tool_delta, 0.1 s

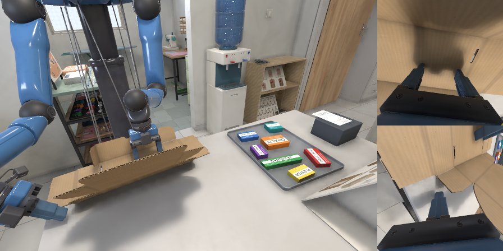R -364 426 293, 66 73 18, 66 -68 31, 0. L -170 437 516, 7 98 -16, 91 0 41, 75. Base. Camera 1234, -3 51 86, 100 5 0

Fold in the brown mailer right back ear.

R486513519494515501500 L503503510500501501501 B500500500
